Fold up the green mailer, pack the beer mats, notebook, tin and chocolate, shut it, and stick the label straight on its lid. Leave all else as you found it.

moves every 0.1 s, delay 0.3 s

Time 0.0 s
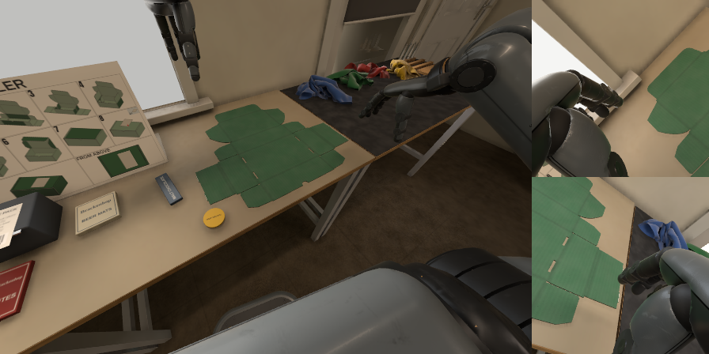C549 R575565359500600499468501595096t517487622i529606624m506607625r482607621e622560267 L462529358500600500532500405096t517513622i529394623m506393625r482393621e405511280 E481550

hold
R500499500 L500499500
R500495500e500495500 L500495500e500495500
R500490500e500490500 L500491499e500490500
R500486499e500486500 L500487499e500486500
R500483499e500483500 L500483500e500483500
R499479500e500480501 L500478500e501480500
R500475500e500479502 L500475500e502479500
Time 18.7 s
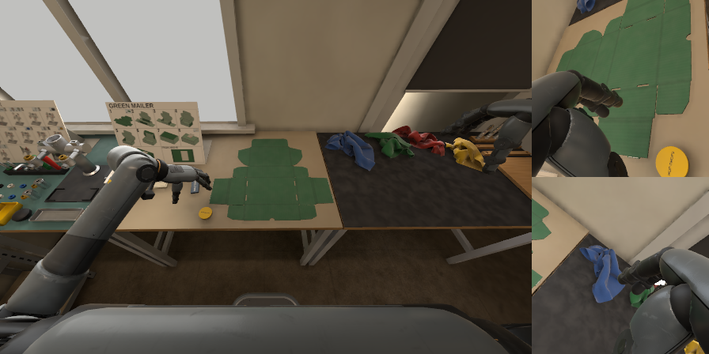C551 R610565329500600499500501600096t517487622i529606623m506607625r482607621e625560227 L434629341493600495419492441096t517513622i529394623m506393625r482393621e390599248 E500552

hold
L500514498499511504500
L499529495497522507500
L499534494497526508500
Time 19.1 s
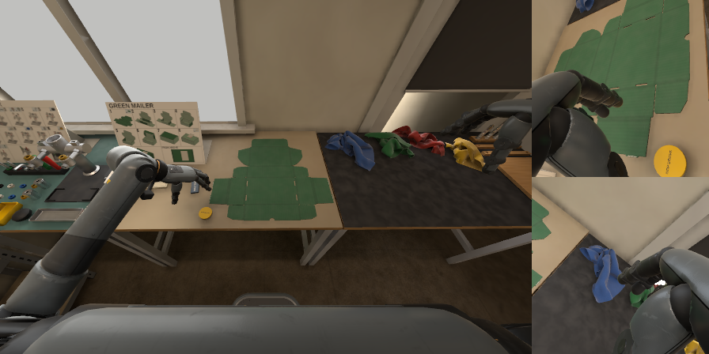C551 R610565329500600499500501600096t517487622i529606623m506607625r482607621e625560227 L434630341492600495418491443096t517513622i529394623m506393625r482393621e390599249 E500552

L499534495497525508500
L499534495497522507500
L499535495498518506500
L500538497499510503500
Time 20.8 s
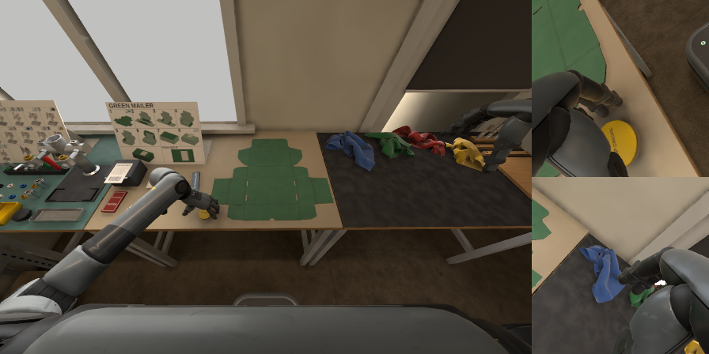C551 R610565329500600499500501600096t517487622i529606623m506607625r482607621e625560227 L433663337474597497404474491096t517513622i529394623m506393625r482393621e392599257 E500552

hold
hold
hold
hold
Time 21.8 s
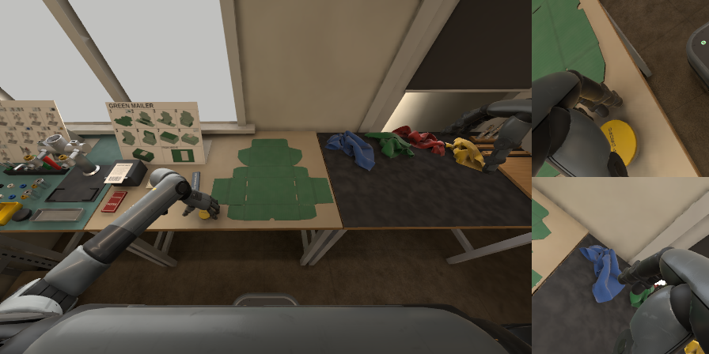C551 R610565329500600499500501600096t517487622i529606623m506607625r482607621e625560227 L433663337474597498404474491096t517513622i529394623m506393625r482393621e392599257 E500552

L476500500
L477501500
L479498500
L489487500
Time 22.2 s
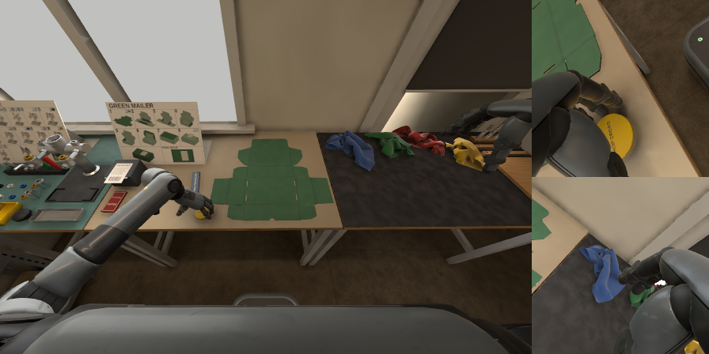C551 R610565329500600499500501600096t517487622i529606623m506607625r482607621e625560227 L423663337474597498404474491096t517513622i529394623m506393625r482393621e389597255 E500552

L500477499
L506472500
L506474500
L504484500
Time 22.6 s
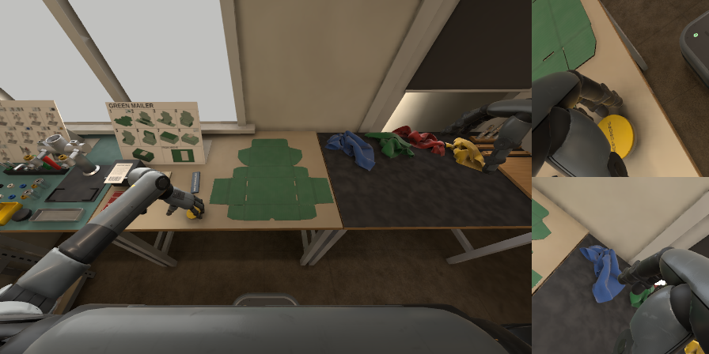C551 R610565329500600499500501600096t517487622i529606623m506607625r482607621e625560227 L418659337474597498404474491096t517513622i529394623m506393625r482393621e387594254 E500552

L501495500
hold
hold
hold
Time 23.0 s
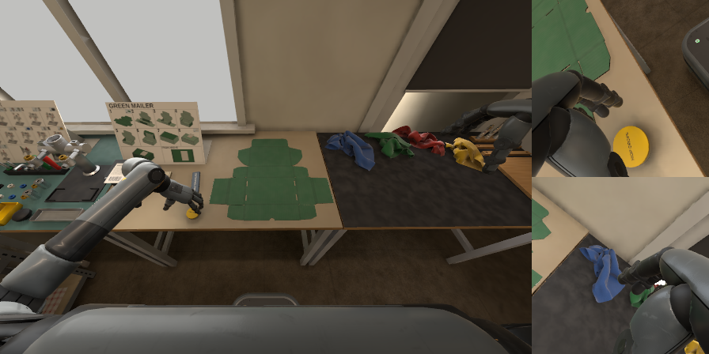C551 R610565329500600499500501600096t517487622i529606623m506607625r482607621e625560227 L420650337474596498404474491096t517513622i529394623m506393625r482393621e385592254 E500552

Re499510506
Re499517510
Re498520513
Re497522515
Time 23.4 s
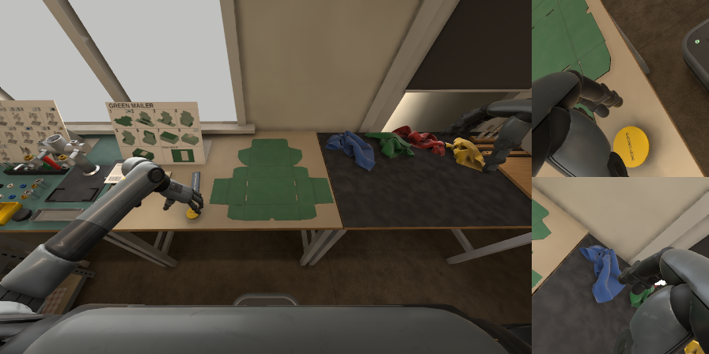C551 R610565329500600499500501600096t517487622i529606623m506607625r482607621e625562228 L420650337474596497404474491096t517513622i529394623m506393625r482393621e386592255 E500552

R498502502e497518514 L501499502500498500500
R486518515499499499500e499507514 L509498513501491500500
R474533530498499498500e503494514 L518497526502483500500
R468540537498499498500e505483517 L522496532502480500500
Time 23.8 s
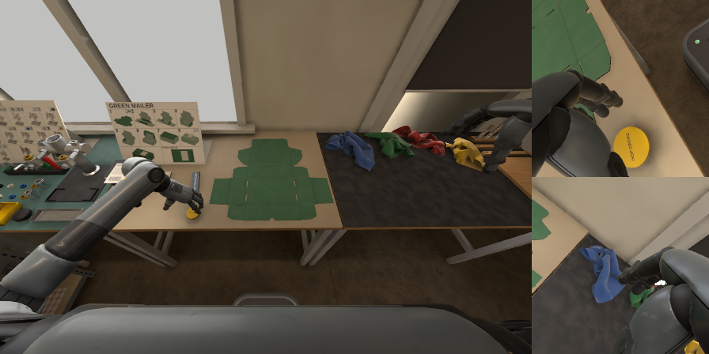C551 R609565329500600499500501600096t517487622i529606623m506607625r482607621e624570234 L420650337474596497404474490096t517513622i529394623m506393625r482393621e386592255 E500552

R466542539498498498500e506478521 L522496532503479500500
R466542537498498499500 L522496531503479501500
R467542535499498499500e501484535 L522496530503479501500
R468542536499498498500e496502541 L521495531503479500500
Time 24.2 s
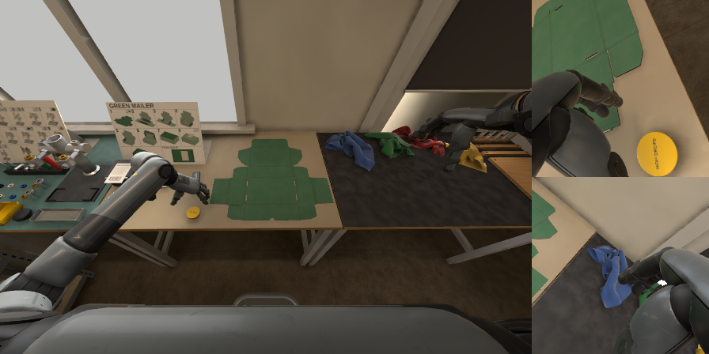C551 R596582343503600495497505600096t517487622i529606623m506607625r482607621e626564242 L429649349475597493411474462096t517513622i529394623m506393625r482393621e391597262 E500552

R468542537499499499500e490520544 L521496531503479500500
R467542538499499499500e483531546 L522496532503479501500
R466542537499498499500 L522496531503479501500
R465542536499498499500 L522496530503479500500
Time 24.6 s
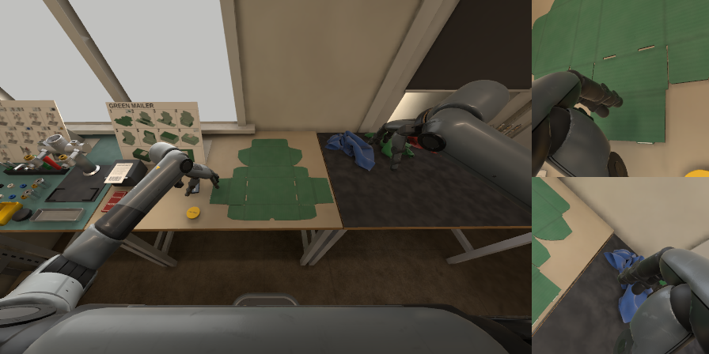C551 R584598357506599492495509600096t517487622i529606623m506607625r482607621e624563260 L437647362477597489425475438096t517513622i529394623m506393625r482393621e400600272 E500552

R466542536498498498500 L521495530504479500500
R466542536498498498500 L521496531504480501500
R467542536499499498500 L521496531503480501500
R467543536499499498500 L522496531503479501500
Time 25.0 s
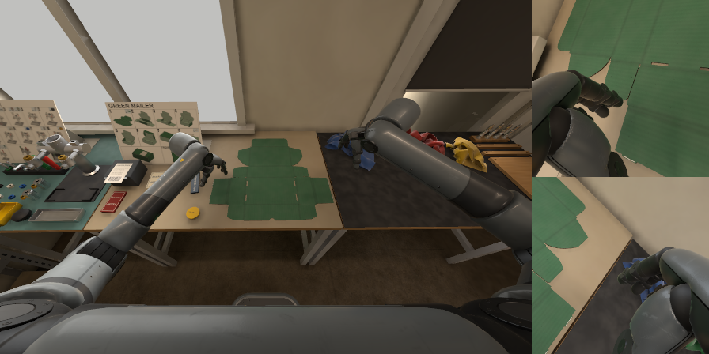C551 R570616373509599488493513599096t517487622i529606623m506607625r482607621e612577279 L446645375481597485449477417096t517513622i529394623m506393625r482393621e411602282 E500552

R468542536499498498500 L521497530503479501500
R474540531 L516505526502484501500
R482539525500499500500 L511513522502489500500
R490537519500500500500 L505523517
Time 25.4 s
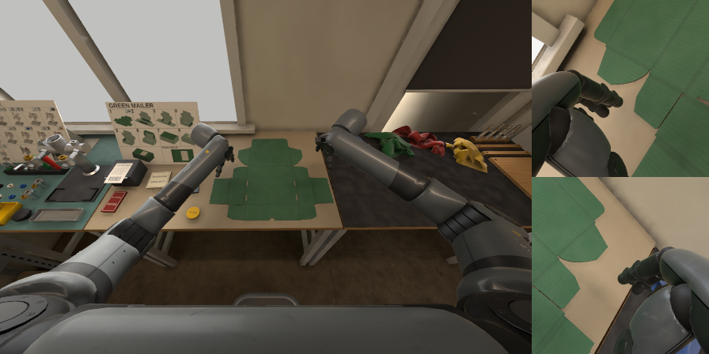C551 R554636390513598484491517598096t517487622i529606623m506607625r482607621e594584295 L457643390485597483482481403096t517513622i529394623m506393625r482393621e424600293 E500552

R497532514 L501528512
R500520507 L499520506
R501507502
hold
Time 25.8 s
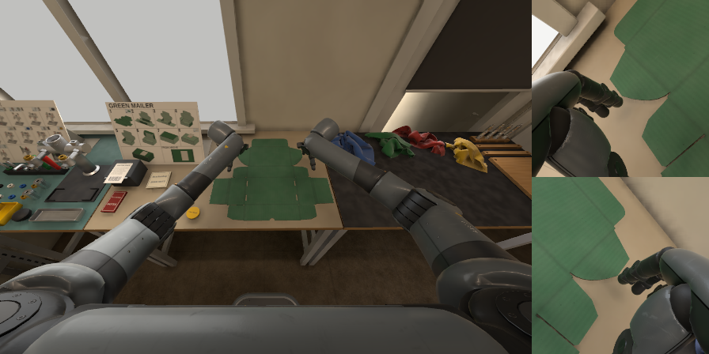C551 R549652399514598483490518598096t517487622i529606623m506607625r482607621e581587301 L460652398487598483492482402096t517513622i529394623m506393625r482393621e433597298 E500552

hold
R501512499 L501512500
R502525500 L502525500
R501527500 L501526500
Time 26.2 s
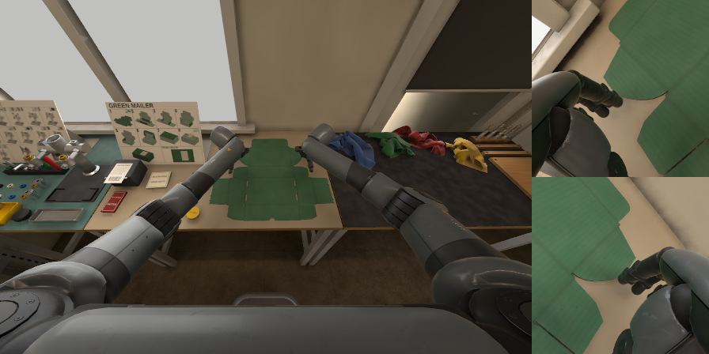C551 R549654400514598484491517598096t517487622i529606623m506607625r482607621e580587302 L460653399487598484492482402096t517513622i529394623m506393625r482393621e433597299 E500552

R501520500 L500519500
R500510500 L500510499
L500503499
hold
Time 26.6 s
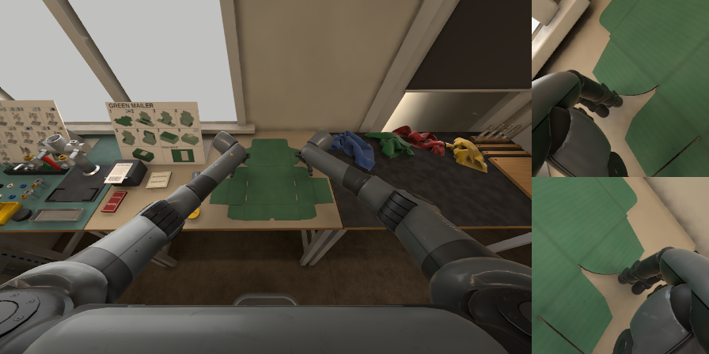C551 R550663399514598484491518598096t517487622i529606623m506607625r482607621e576590301 L461662399487598483492482402096t517513622i529394623m506393625r482393621e437597299 E500552

hold
hold
R501501500
R500502499 L500501499
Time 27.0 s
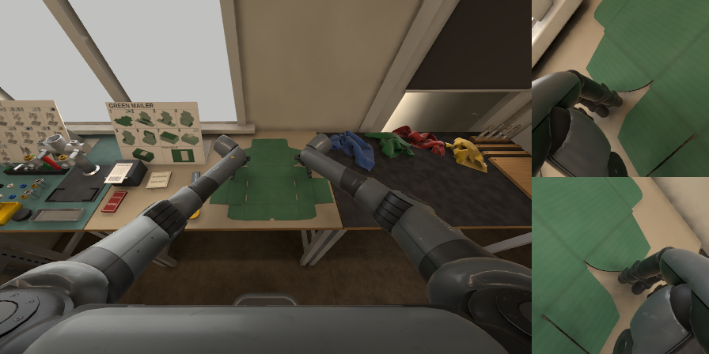C551 R550664400514598484491517598096t517487622i529606623m506607625r482607621e576590302 L461664399487598484492482402096t517513622i529394623m506393625r482393621e437597299 E500552

L500502499
R500501500 L500502500
R500502500 L500502500
R500502500
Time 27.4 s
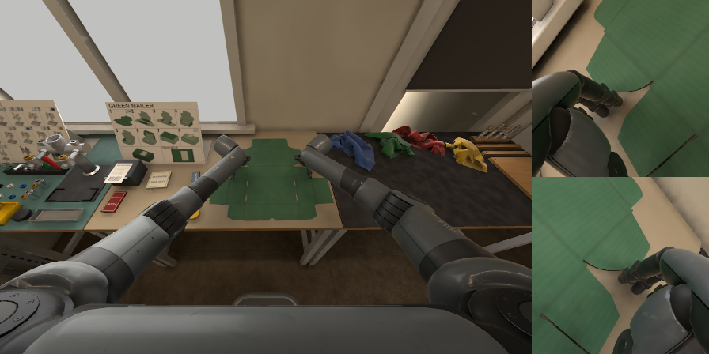C551 R550665400514598484491517598096t517487622i529606623m506607625r482607621e575590301 L461664399487598484492482402096t517513622i529394623m506393625r482393621e437597299 E500552

hold
hold
hold
R500501501 Lm500499500
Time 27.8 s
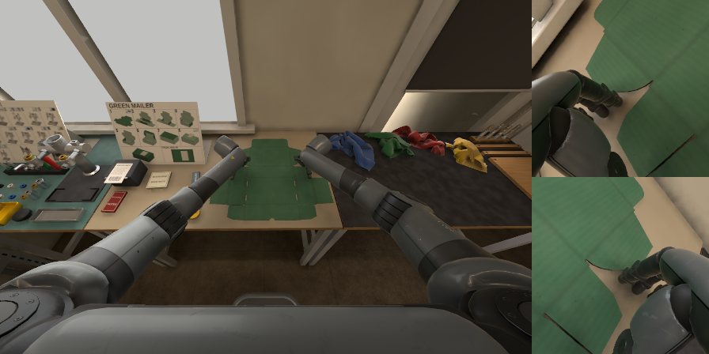C551 R550665400514598484491517598096t517487622i529606623m506607625r482607621e575590302 L461665399487598484492483402096t517513622i529394623m506393624r482393621e437597299 E500552

R500502501
R500502500
R500502500
R500502500
R500502500
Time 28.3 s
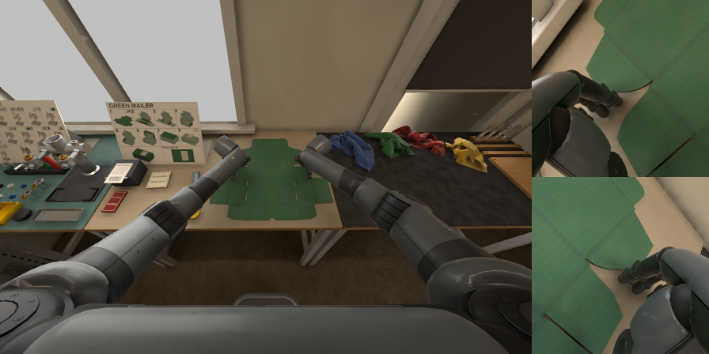C551 R550666400514598484491517598096t517487622i529606623m506607625r482607621e575591302 L461665399487598484492483402096t517513622i529394623m506393624r482393621e437597299 E500552

hold
hold
R500501493 L499502492499499501500
R500501485 L499502484
R500501478499500500500 L499502477m500501501
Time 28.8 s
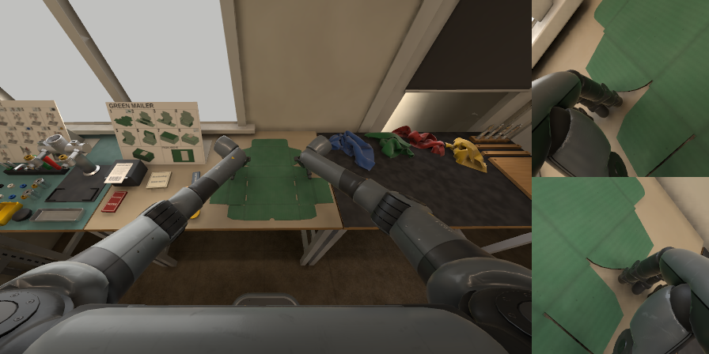C551 R550666399514598485491517598096t517487622i529606623m506607624r482607621e575591302 L461665399487598484492483402096t517513622i529394623m506392624r482393621e437598299 E500552

R500501474 L500501474
R501501473 L500501472499499500500m500502501
R501501473 L500502472m500503501
R501501473m500499500 L500502472499500500500
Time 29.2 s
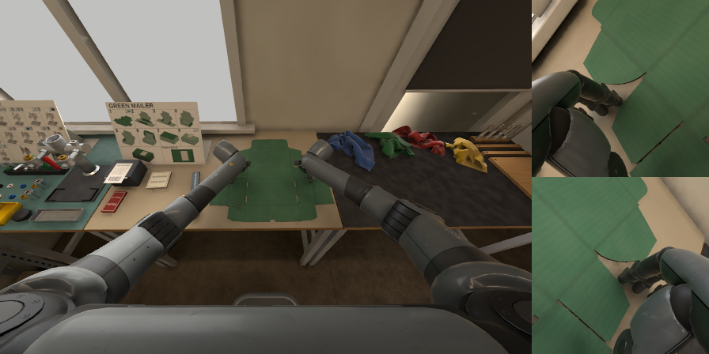C551 R550666391514598485490517598096t517487622i529606623m506608624r482607621e582594295 L461665391486598484493483402096t517513622i529393623m506391624r482393621e432604291 E500552

R501501473 L500501472
R501501472 L500501472m500503500
R500501473m500499501e516501483 L500502472
R500500473 L500502472m500502500
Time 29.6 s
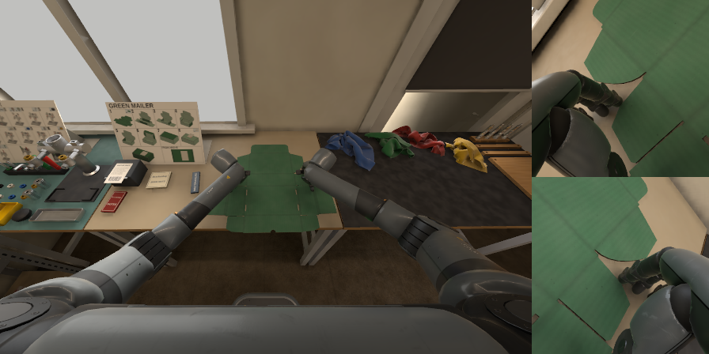C551 R550666380514598485490517598096t517487622i529607623m506607624r482607621e590597287 L461665379486598485493484402096t517513622i529393623m506392625r482393621e426610281 E500552

R501501473 L500501473i500501500
R501501473i500499500 L500501472
R501501474 L500501474e490503481
R500501484 L500501484
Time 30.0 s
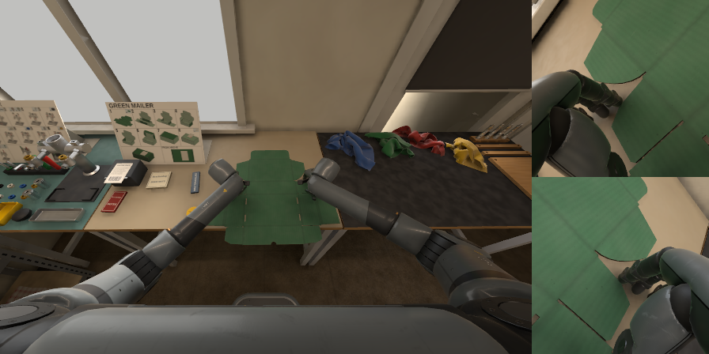C551 R550666368514598485490517598096t517487622i529607623m506607625r482607621e597597278 L461665367486598485493484402096t517513622i529393623m506394625r482393621e423613271 E500552

R500501495 L500501494i500501501m500501500
Rm500499500 Lm500499500
hold
Rm500500499
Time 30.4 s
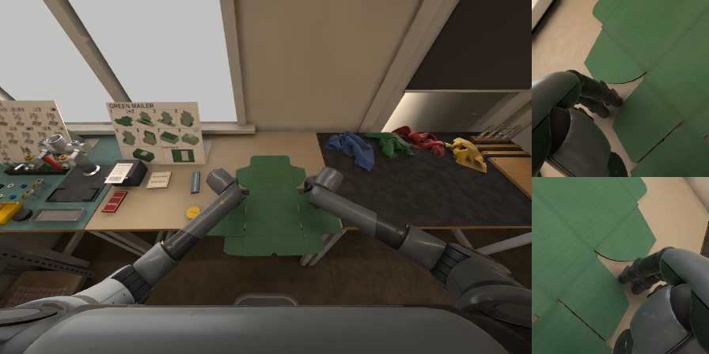C551 R550667361514598484490517598096t517487622i529606623m506607625r482607621e600598274 L461665360486598484493483402096t517513622i529394623m506394625r482393621e420614266 E500552

R500496500e500495501 L499496500m500498500e500495501
R500488500e500486501 L499488500e500487501
R500479500e501480501 L500480501e500480501
R500476500m500501500e501478500 L500476500i500499500e500479501
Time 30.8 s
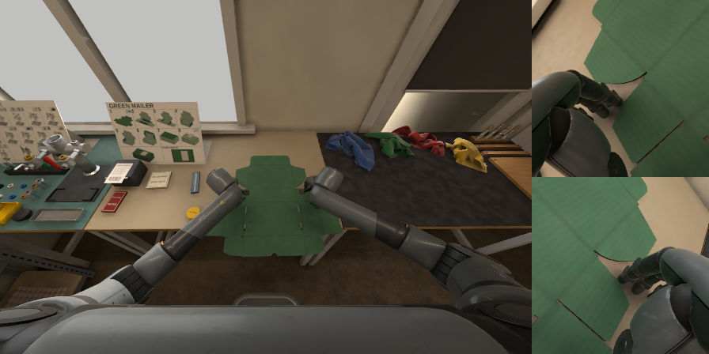C551 R550667361514598484490518598096t517487622i529606623m506606624r482607621e600598274 L461665360486598484493483402096t517513622i529395624m506393625r482393621e420615266 E500552

R500476500e500479500 L500476499e500479500
R500481500e499480500 L500481500e501479500
R500489500e499485500 L500489500e501485500
R500497500
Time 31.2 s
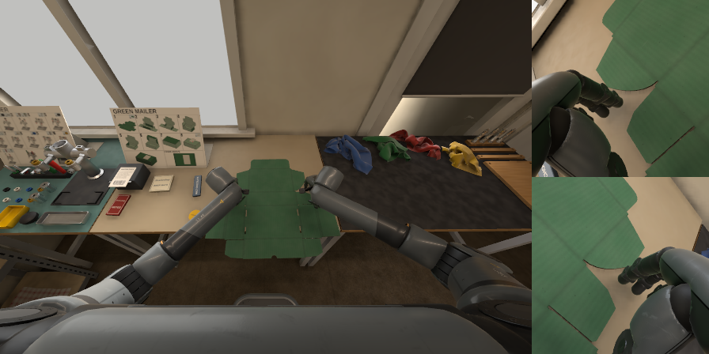C551 R550665361514598484490518598096t517487622i529606623m506607624r482607621e600598274 L461664360486598484493483402096t517513622i529395624m506393625r482393621e420615266 E500552

hold
hold
hold
hold
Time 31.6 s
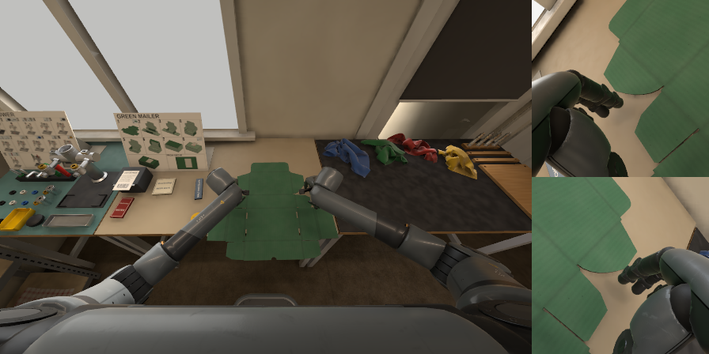C551 R550667361514598483490518598096t517487622i529606623m506607624r482607621e600598274 L461665360486598484493483402096t517513622i529395624m506393625r482393621e420614266 E500552

Rt505503501i500503499
Rt534523502i501511495m500507499r500503499
Rt557553490i503524486m500524494r499512495
Rt553579470i503529479m500537484r498524488
Rt516588454i503525479m500534480r497527484 L500500500
Rt487566462m500517488r498523482
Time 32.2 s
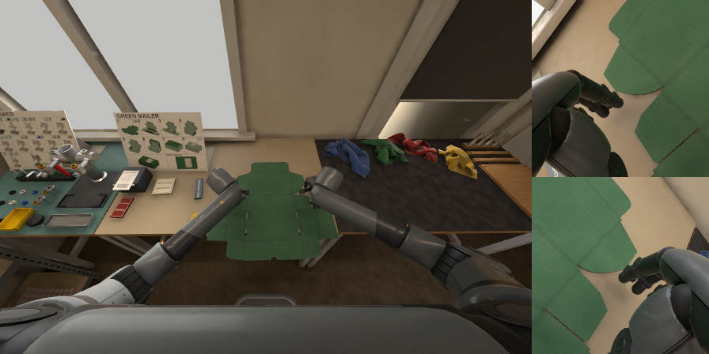C551 R550667361514598484490518598096t538499624i530613620m506612624r482609620e600597274 L461665360486598484493483402096t517513622i529395624m506393625r482393621e420614266 E500552

Rm500508493r499514488
Rt487512494m500504496r499507493
Rt491506498m500504496
Rr500502497 Lt505497501i500496499
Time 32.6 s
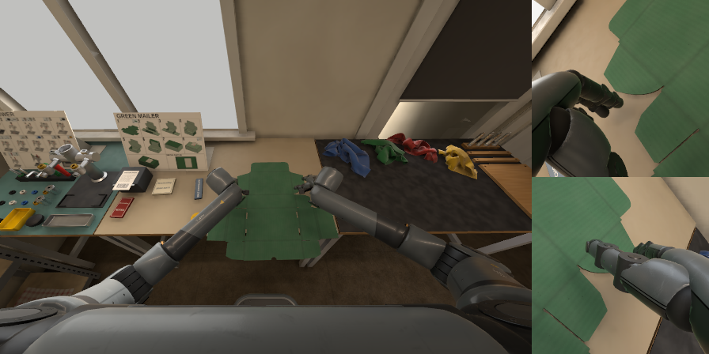C551 R550667361514598484490518598034t570594578i533642598m506649606r479639602e600597274 L461665360486598484493483402096t517513622i529395624m506393625r482393621e420614266 E500552

Rt496502499m500501499r500503497 Lt533477502i501491496m500492499r500497499
Rt500500499r500503497 Lt557447490i503476486m500482495r499488495
Rt500500499r500502498 Lt553421470i503471480m500468487r498476488
Rr500502498 Lt517412454i503475479m500468483r497473484
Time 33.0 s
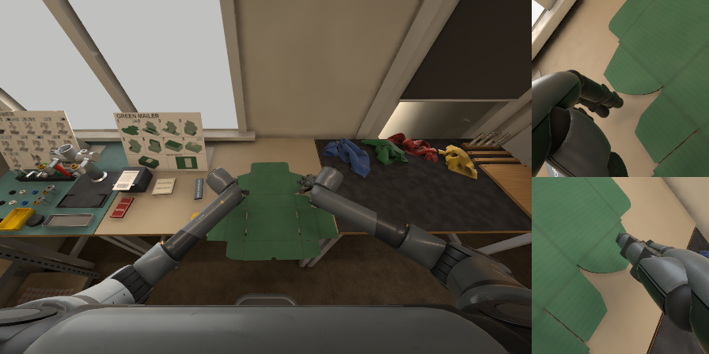C551 R550667361514598484490518598029t559603575i533643597m506653601r478642600e600597274 L461665360486598484493483402096t520511623i529393623m506392625r482393621e420614266 E500552

Lt484432461i502486487m500478486r498477482
Li501493492m500489491r499487488
Lt488489494i500499499m500496496
Lt496498499i498516510m500508505r500501501
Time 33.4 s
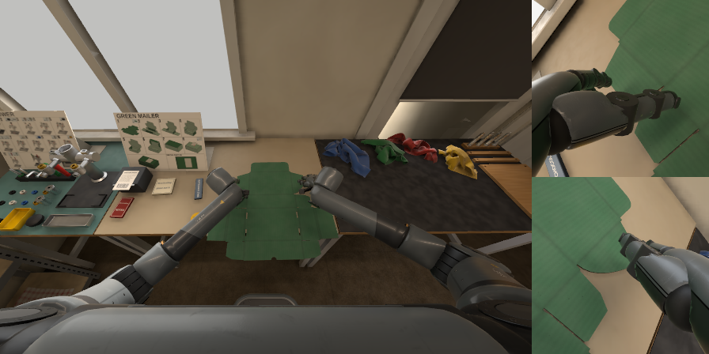C551 R550667361514598484490518598028t558603574i533643597m506653601r478645596e600597274 L461665360486598484493483402045t580421587i533362602m506357610r479366607e420614266 E500552

Lt502503502i496540514m500532514r502520513
Lt505505504i495547507m500550509r504545515
Lt506505504i497538497m500548499r505554504
Lt504504503i498520495m500530494r504540494
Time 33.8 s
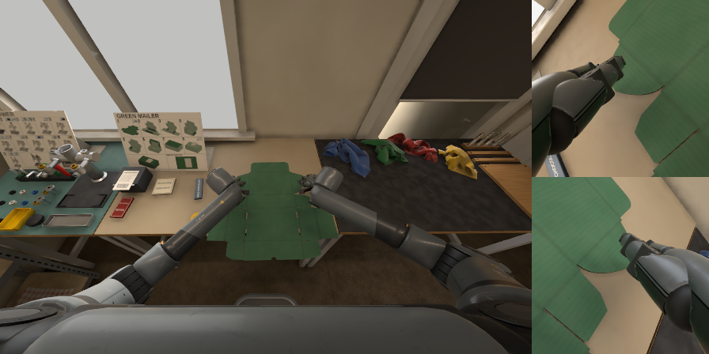C551 R550667361514598484490518598028t558603573i533643597m506653601r478645596e600597274 L461665360486598484493483402013t561399575i531378609m506363613r479363604e420614266 E500552

Li499509498r502520492
Li500505498m500506498
hold
Lt522528509i500502498
